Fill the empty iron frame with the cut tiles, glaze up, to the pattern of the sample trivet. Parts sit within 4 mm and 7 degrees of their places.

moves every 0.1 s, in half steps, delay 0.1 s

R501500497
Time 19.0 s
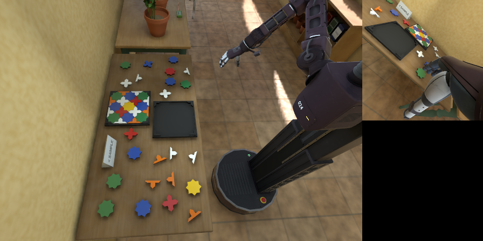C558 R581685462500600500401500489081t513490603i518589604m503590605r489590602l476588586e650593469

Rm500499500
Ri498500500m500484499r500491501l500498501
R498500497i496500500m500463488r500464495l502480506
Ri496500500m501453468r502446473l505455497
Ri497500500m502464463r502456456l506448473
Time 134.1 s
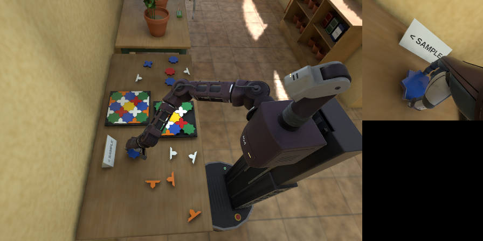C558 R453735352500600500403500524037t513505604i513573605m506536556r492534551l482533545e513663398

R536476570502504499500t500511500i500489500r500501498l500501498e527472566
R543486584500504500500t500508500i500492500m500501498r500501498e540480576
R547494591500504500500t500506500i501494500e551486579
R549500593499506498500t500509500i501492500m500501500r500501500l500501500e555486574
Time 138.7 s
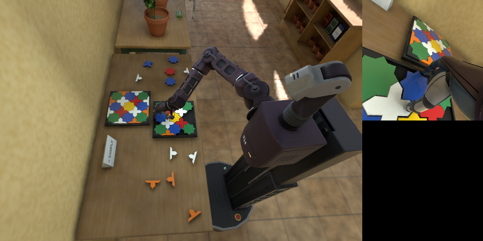C558 R484735406500600500406500533046t513499604i512579605m506537562r492534554l482533547e547652436

R501494490t500512500i500489500l501500503
R499484477500498500500r500500501
R497482452500496500500t500512500i500489500
R496490421500492500500t500510500i500491500e462508479
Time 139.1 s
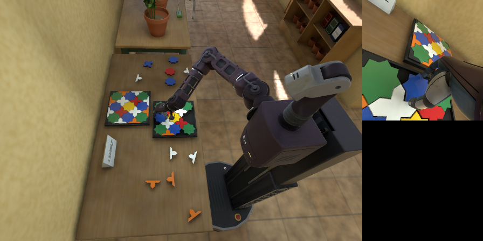C558 R484733402500600500405500532032t513509604i512570605m506537562r492534555l482533550e547652436

R494498399500490500500t500504500i501494500e447516466
R491500384500488500500t500501500i500496500e439526454
R494500377500488500500t500502500i500498500e435528444
R494498377500488500500t501508499i501490498r500500499l500500499
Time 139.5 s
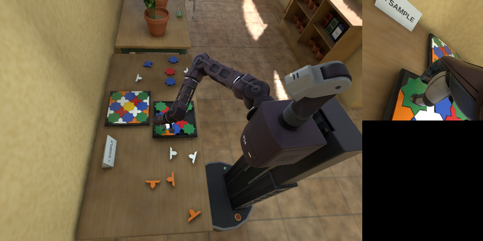C558 R483733376500600500403500523023t513514605i513562606m506537562r492534556l483533550e532657425

R494498377500486500500t500503500i500499500r499500500l500499500
R494500377500486500500
R492500378500488500500e444524417
R494498377500488500500e448520410
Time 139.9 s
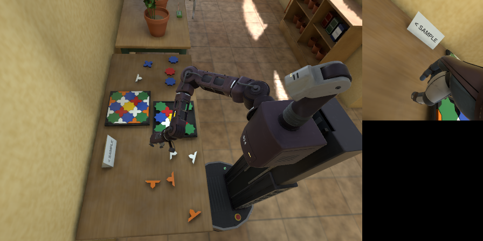C558 R481733353500600500401500515018t513518604i513560605m506537562r491534555l482532550e523663413

R494498377500488500500t500499500e448506402
R496500376500488500500r501500500e443480391
R493502383500488500500e450468387
R494508392500488500500e469484398
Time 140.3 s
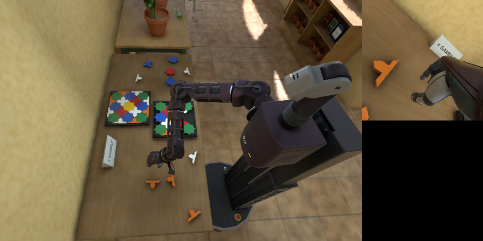C558 R480733323500600500400500504019t513517604i513561606m506537562r492534556l482532550e508662384

R496512414500492500500e488506424
R499514443498494501500e498514449
R502512470498496501500
R501506487
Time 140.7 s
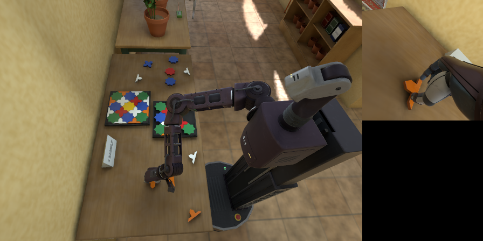C558 R479736310500600500400500499019t513517604i513561606m506537562r492534556l482532550e507663371

hold
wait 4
R503500501
hold
hold
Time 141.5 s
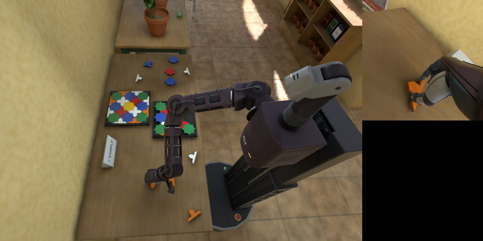C558 R479737309500600500400500499019t513517604i513561606m506537562r492534556l482532550e507664371

hold
R502508499
R503518498
R503518498
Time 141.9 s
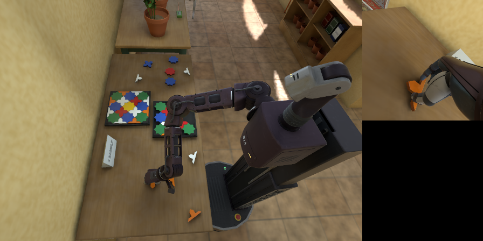C558 R479739309500600500400500499019t513517604i513561606m506537562r492534556l482532550e508665371

R502512499
hold
hold
Rt500505500i500494500
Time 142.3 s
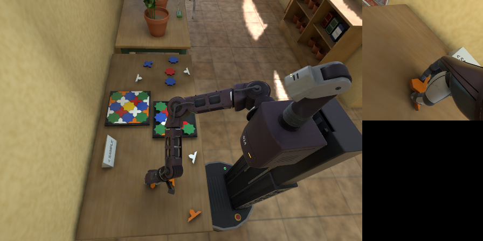C558 R479740309500600500400500499019t513517604i513561606m506537562r492534556l482532550e508666371

hold
Rt500505500i500494500
Rt500504500i500496500
Ri500496499
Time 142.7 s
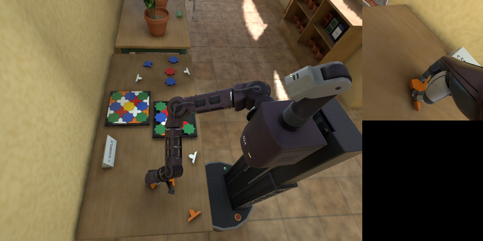C558 R479740309500600500400500499011t513522605i513555606m506537562r492534556l482532550e508666371

Rt501511497i502487496m500500499r499500498l500501499
Rt502520493i504479492m500500497l500500498
Rt502523492i504478491r500500497l501500498
Rt502523492i503477491m500500497l501500498
Ri501477490m500500497r500500498l501500498
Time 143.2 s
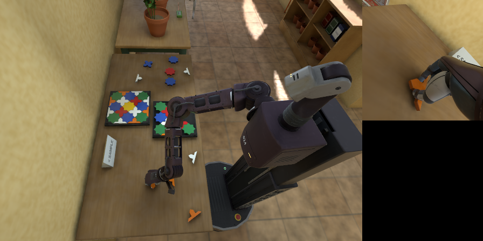C558 R479740309500600500400500499008t513524604i515553605m506537559r492534553l483533548e508666371

Rr500500498l500500498
Rt503518494i501482493m500500497r500500498l500500498
Rt504514496i498486495r500500498l500500498
Rt505511497i498489496m500500498r500500498
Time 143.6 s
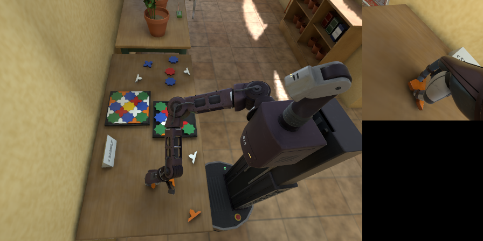C558 R479740309500600500400500499008t511524604i515553605m506537556r492533551l482533546e508666371

Rt504509498i501492498m500500498r500500498l500501498e510522508
R503500498t501506498i501495498m500501498r500501498e521544517
R502500499t499505499i500495499m500501500r500501499e526554519
Rm500500501r499502500l500501500e531556515
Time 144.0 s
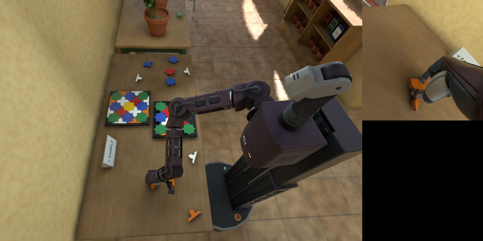C558 R479740309500600500400500499010t515523604i513554605m506537554r492534548l482534544e512674374

Rt499510497i501490497e534554511
Rt501516495i503485495e534552509
R503490501t501514496i502487496m500500499r500501499
R501478502i502487496l500500499
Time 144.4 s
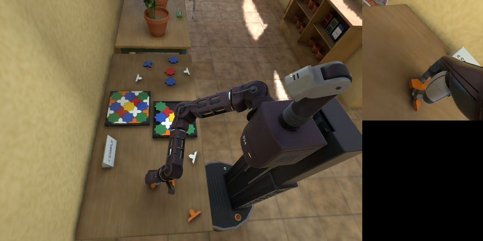C558 R479740309501600500400501499009t514524604i513553605m506537555r491535549l482534544e518683376

R499470510501494502500e490478521
R500466526500484500500m500501499r500500499l500501499e484462541
R497468557500468500500e490452580
R496476586500452500500t500513497e507448613
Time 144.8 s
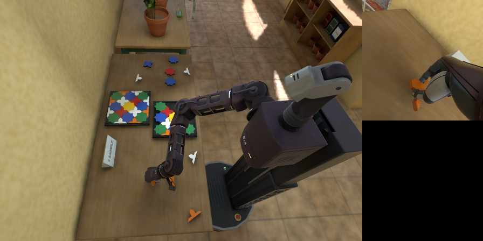C558 R479734314500600500400500491009t514524604i513553605m506538553r491536547l482535543e515676386

R497486609500442500500e526444631
R495494620499436498500t500512497e538436628
R494500623501432497500t500511497i502489497e541430610
R496500622501432497500t500509498i501491498e533422584
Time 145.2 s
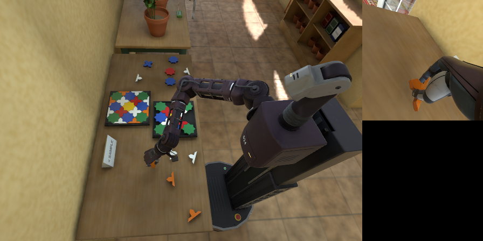C558 R478731335500600500411500454010t513523605i513553605m506538553r491536547l482535543e520666406

R496498600499444498500t500508498i501492498e517422551
R494496575498460501500t500506498i501493498m500499501l500499501e505438526
R493498559500468500500t500504499i501494499m500499502r500500501e505462516
R494498557500470500500t500504499i501496499m499499503r500499502l501499502e518492520
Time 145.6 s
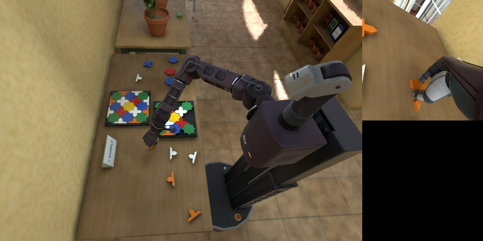C558 R476732357500600500438500422010t513523604i513554606m506538553r491536547l482535543e524651419

R496498563500466500500t501506499i501495499m499500503r500499503l501499502e534526526
R497500576500458500500t500505499e537542524
R498500588500450500500t500504499l500500501
R496500593500446500500m500500501r500500501l500500501
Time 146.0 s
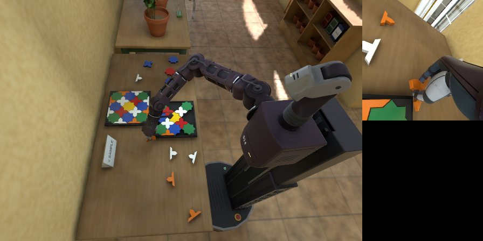C558 R475732374500600501465501406010t513523604i513554606m505537556r492535550l482534545e531656424

R495502594500444500500i500496498m500500501
R495506577500454500500r500500501
R500508550500468500500t500506499i500495499
R506510524501484502500t501511497i501490497
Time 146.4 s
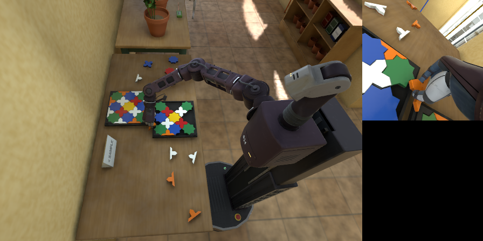C558 R473732393500600499500499400010t513522604i513554605m505537557r492535551l482534546e529660421

R513512508503494501500t502519494i503482494m500500499r500500499l500500499
R512508500t502522492i504478491m500500498r500500498l500501498
Rt502520493i504480492
R502500499t501518494i503481493m500500498r500500498l500501498
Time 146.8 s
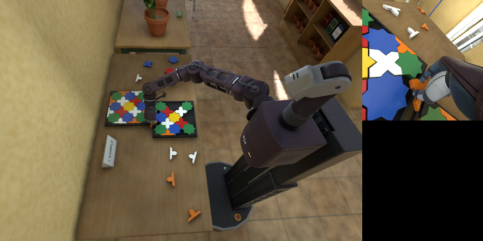C558 R475735395500600500505500400008t513524604i513553605m505537556r492535550l482534545e529661421

Rt502517495i502482494m500500498r500501498
Rm500500498
Rt502515496i503484495m500501498
Rt501512497i501488496r500501499l500500499
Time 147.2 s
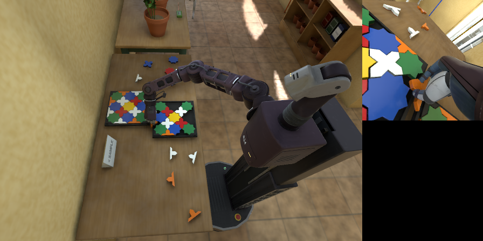C558 R475735395500600500505500400009t513524604i513553606m505537554r492536548l481535543e529661421

Rt501508498i501491497
Rt501506498i501494498l501500500
Rt501505499i501495499m500499502r500499501l501500501
Rm500499503r500499502l501499502
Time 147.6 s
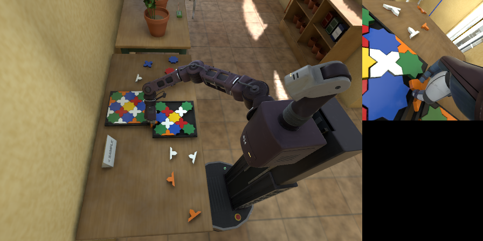C558 R475735395500600500505500400010t513523604i513553605m505538553r492536547l482535543e529661421

Rt501510497i501490497
Rt501511497i501489496m500501500r499500500
Ri501489497l500501499
Rm500500498r500501498
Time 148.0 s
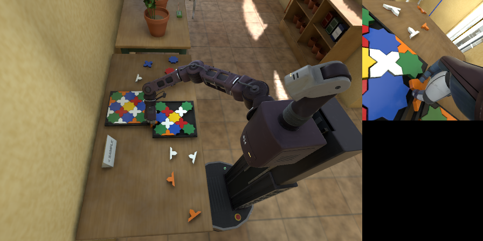C558 R475735395500600500505500400010t514523604i513553605m505538555r491535549l482534544e529661421

Rt501515496i503485495
R502498496t501514496m500500499
R504498495t501512497i502488496
R509498496t501511497
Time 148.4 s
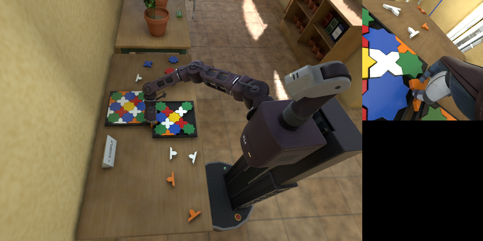C558 R475735395500600500505500400009t513523604i514553606m505538553r492536547l482535543e529661421

R516500499i500490497
R519500500i501490497
R519498500t500510498
R513500498
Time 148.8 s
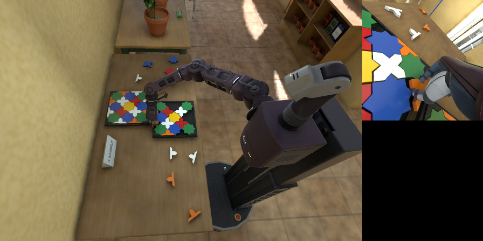C558 R477735395500600500505500400010t514523604i513553606m505538553r492536547l482535543e531660423

R509504499t500509498i501491497
R503504498t500504499i500496499
Rt501500500i500501500
Rt501498500i500503500
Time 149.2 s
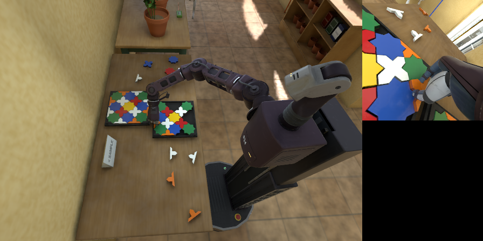C558 R479735395500600500505500400011t513522605i513553605m505538553r492536547l482535543e533660424

Rt501496500i500505500
Rt500495500i500508500m500500502r500500501l500499502
Rt500494500i500508500m500500504r500498505l500499503
Rt499495500m500498506r500499503
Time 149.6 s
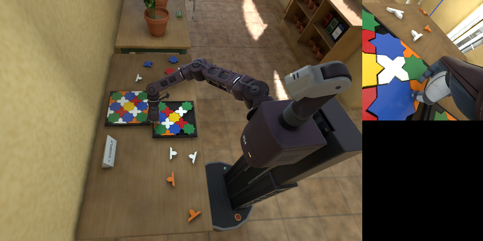C558 R479735395500600500505500400016t514519604i513558605m505538554r492536548l482534544e533660424

Rt499496500i500505500m500499506r500498505l501498503
Rm500500505r500499504l501499503
Rt499498500m500500503r500499504
Ri500501501m500500502r500500502
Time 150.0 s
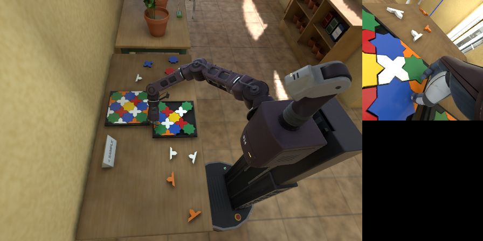C558 R479735395500600500505500400021t513516604i513563605m505537561r492534554l482533548e533660424

Ri500500501l500500501
Rt499499500i499499501l500500501
Rt500503500i499499500l500500501
R502496503500504500500t500489500i499515499
R504488514500512500500t500482500i500525498
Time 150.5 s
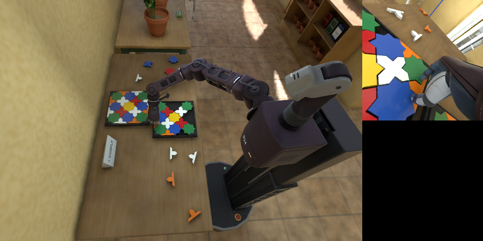C558 R479735395500600500505500400021t512516604i512563606m505536562r492534555l482533550e533660424

R507484533500528500500t500483500i500520499
R513488553500544500500i501507500e543476536
R519494569500558500500i500498501e553474542
R520498578500566500500e560476540
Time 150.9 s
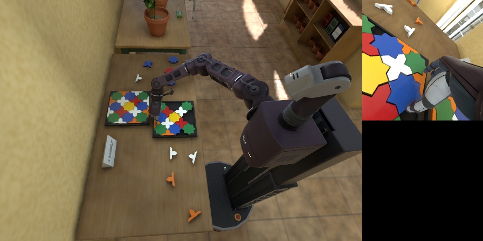C558 R481733404500600500479500402050t512498605i512584605m505536562r492534555l482533550e539657430

R520500582500570500500i500498500e559476535
R519500583501572502500
R519498583501570502500
R520498582500568500500
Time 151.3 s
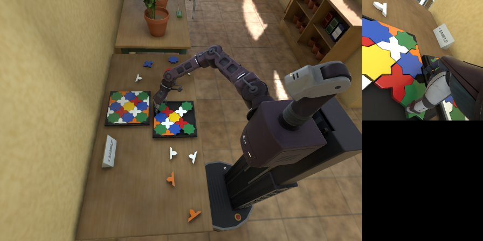C558 R485733425500600500427500431049t512497604i512581605m505536562r492534555l482533550e554650439

R519498581500570500500
R518500582500570500500
R518500579500566500500
R518498574502564499500
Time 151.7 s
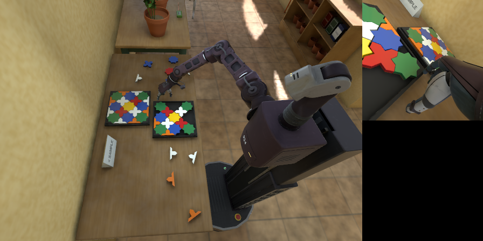C558 R489733444500600499403500477049t512497604i512581605m505536562r492534555l482533550e561646442

R515498571502560499500
R513498561503554501500
R513498556501550502500
R513498556500550500500
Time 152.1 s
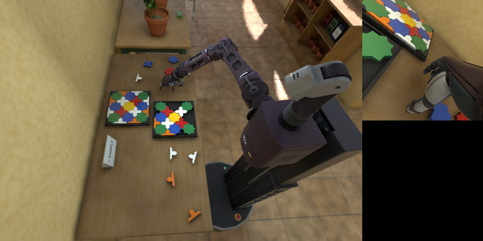C558 R492733457500600500401500514049t512497604i512581605m505536562r492534555l482533550e563645443

R514500565500556500500
R514500572500562500500
R514506572502562499500
R515514567502558499500
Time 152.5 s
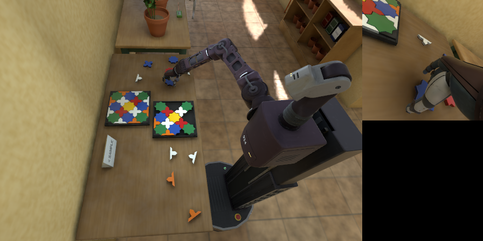C558 R495733472500600499416501554049t512497604i512581605m505536562r492534555l482533550e563645442

R510516548503544501500
R506514527503528501500
R503506512500514500500
R501500502500504500500
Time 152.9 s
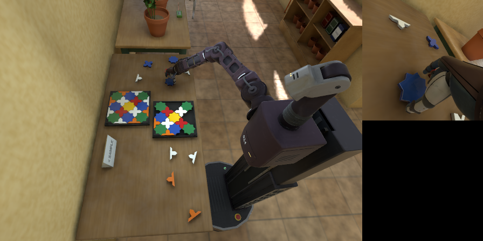C558 R497737482500600500435500576049t512497604i512581605m505537562r492534555l482533550e559649441

hold
hold
hold
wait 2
R501498494
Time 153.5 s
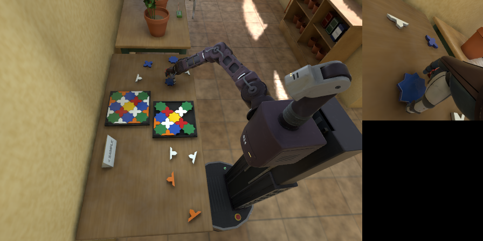C558 R497737482500600500435500576049t512497604i512581605m505536562r492534555l482533550e558649441

hold
hold
hold
R501510497
R501520497t500505500i500495500e480508491
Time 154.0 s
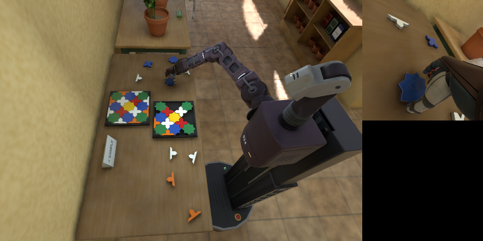C558 R497737482500600500435500576049t512497604i512581605m505536562r492534555l482533550e558650441

R501518497e483508492
R501510497t500505500i500495500
R502506496t500504500i500496500
Ri500496500
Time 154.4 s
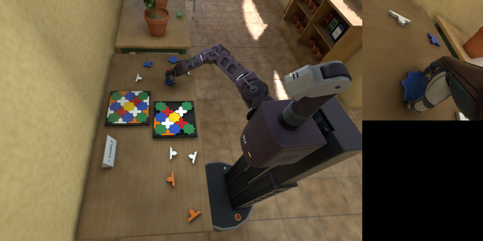C558 R497740482500600500435500576042t512502605i512576605m505536562r492534555l482533550e556651440

Rt501513500i501487500m500500498r500500499l500500499
Rt502524498i502477498m500500497r500500497l500500498
Rt502530496i503472496l501500498
R501488497m500500497l501500498
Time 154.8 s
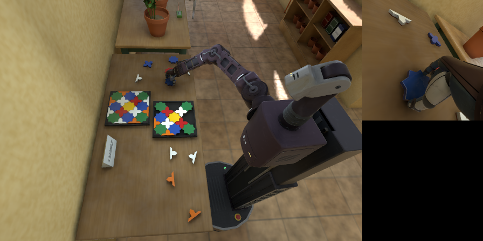C558 R497741482500600500435500576037t513505605i513573605m505537560r492534553l482533548e555651440

R501476494t502528496m500500497r500500498l501500498
R503466483500496500500t502524497i501476496r500500498
R504462469500492500500t502522498i500478497m500500497r500500498l500500498
R508468442500484500500t502519498i500481498r500500498l500500498
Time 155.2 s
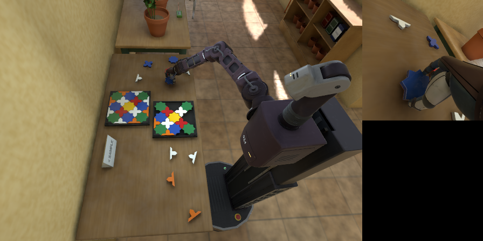C558 R497734479500600500433500574037t513505605i513573605m505537556r492534551l483533546e560646442

R510476420500476500500t501516499i501484499m500500498r500500498
R513486403500470500500t500514499i501486499m500500498r500500498l500501498
R513496396500468500500t500513499i501487499r500501498
R513500391497468499500t500512500i501488500m500501498
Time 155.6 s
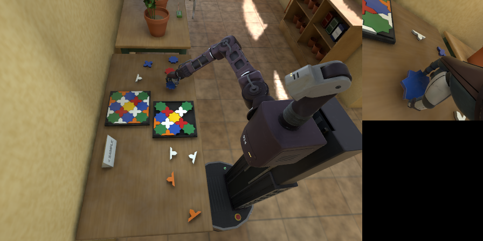C558 R499731459500600501419499558038t513505604i512573605m505537554r492534548l482534544e568641444

R514502393497468499500i501489500l500501499
R514504400499470498500t500510500i500490500r499501499
R511508411499474498500t500512500i500488500
R508510435498480501500t501519498i501481498m500500501r499501500
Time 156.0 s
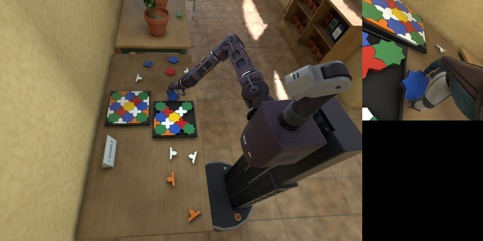C558 R502732438500600501408500539038t513504605i512573605m505538553r492535547l482535543e569641444

R503508457498486501500t501524497i502476497r500501500
R501510473t501526496i503474496
R502510482t501524497i503477497m500500499
R502506489t501519498i502481498
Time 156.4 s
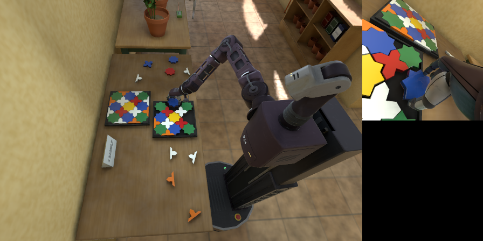C558 R503734432500600500406500534037t513505604i513573605m505538553r492536547l482535543e568642444

R501502494t501515499i501485499
Rt500511500i500488500
Rt500509500i500491500
Rt500507500i500493500m500500501
Rt501512500i501488500l500500501
Rt501520499i501481498
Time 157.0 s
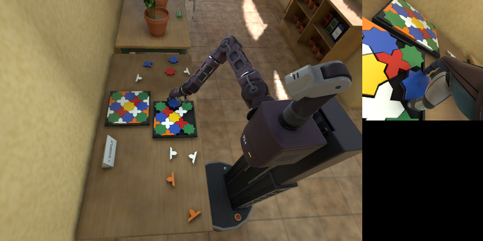C558 R503735431500600500406500534038t512504604i513573606m505538553r492536547l482535543e567642444

R500498500t501523498i502478497
Rt501524498i502476497
Rt501523497i502478497l500500499
Rt501520498i501481498m500500499
Rt501518499i501483499
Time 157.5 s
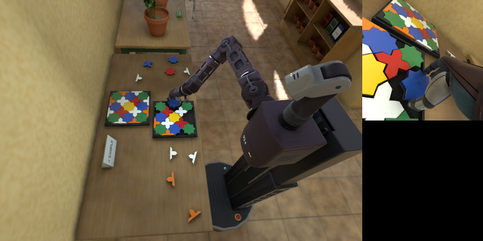C558 R503735431500600500406500534038t512505604i513572605m505538553r492536547l481535543e568642444

R499500496t501516499i501485499
R498500494502502499500t501514499i501487499
R499500491t501515499i501485499
R500500486t501516499i501484499
R501500480t501515499i501485499
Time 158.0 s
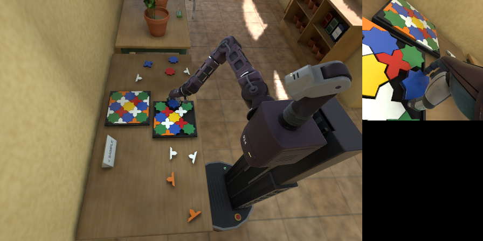C558 R503735430500600500406500535038t512505604i513573605m505538552r492536547l481535543e567643444

R501498480t501514499i500487499
R501498483t501513500
R501500490t501512500i500488500
R499502496t500506500i500494500
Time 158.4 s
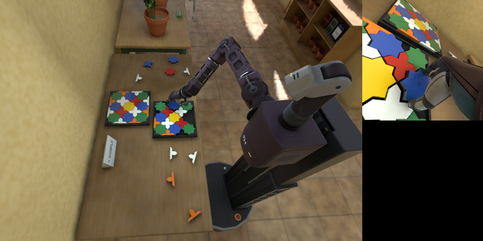C558 R503735427500600500406500535038t513504604i512573605m505538552r492536547l481535543e566643443

R501502497t500501500i501500500
Rt500498500i501502500
Rt500496500i501504500
Rt500494500i500505500m500499502r500500501l500500501
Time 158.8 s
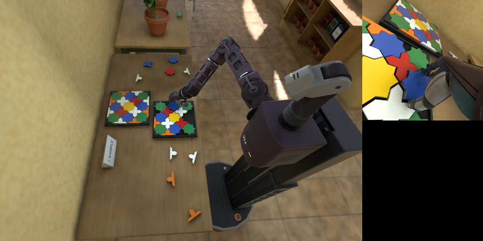C558 R503735426500600500406500535041t513503604i513575605m505538552r492536547l481535543e566643443

Rm500499506r500499504l501499504
Rt500498500m500498506r500499503l500499503
Rm500499506r500498505l501499505
Rt500501500m500500505r500500503
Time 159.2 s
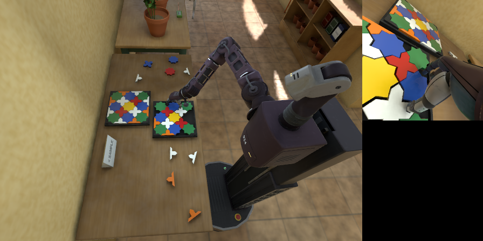C558 R503735426500600500406500535047t513498604i513580605m505536558r492535550l482534546e566643443

Rl501499503
Rm500501502r500500502
Rr500499502l500500501
Rr500499502l500500501
R499494491t500512500i500488500
